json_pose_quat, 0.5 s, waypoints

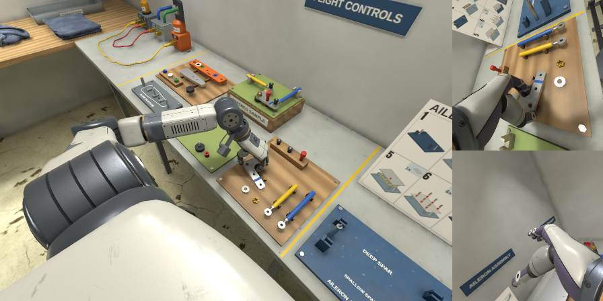R 478 -427 529, 94 20 -26, 29 -89 36, 96, tips 15 -12 123, 21 106 124, 4 106 125, -13 107 122, -28 104 102. L 437 326 25, -1 16 -99, -56 81 14, 36, tips 15 -20 124, 23 -71 125, 7 -72 125, -10 -40 59, -21 -41 54. Base. Head 49 50. Camera 100 58 605, 42 49 -77, 76 -65 0
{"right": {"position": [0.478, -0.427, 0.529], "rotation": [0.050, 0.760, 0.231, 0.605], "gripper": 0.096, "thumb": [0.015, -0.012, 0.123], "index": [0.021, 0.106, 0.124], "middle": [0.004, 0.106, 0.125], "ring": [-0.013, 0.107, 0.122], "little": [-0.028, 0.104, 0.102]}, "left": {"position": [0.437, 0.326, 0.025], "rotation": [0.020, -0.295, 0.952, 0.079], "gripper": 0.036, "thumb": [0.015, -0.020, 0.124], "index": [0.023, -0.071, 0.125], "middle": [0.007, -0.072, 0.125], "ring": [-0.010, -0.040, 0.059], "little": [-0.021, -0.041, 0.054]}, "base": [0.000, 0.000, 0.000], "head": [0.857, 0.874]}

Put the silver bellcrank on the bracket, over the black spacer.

{"left": {"position": [0.419, 0.371, 0.060], "rotation": [0.011, -0.322, 0.945, 0.057], "gripper": 0.022, "thumb": [0.017, -0.047, 0.116], "index": [0.022, -0.057, 0.121], "middle": [0.006, -0.057, 0.120], "ring": [-0.010, -0.042, 0.056], "little": [-0.021, -0.041, 0.051]}, "head": [0.856, 0.874]}
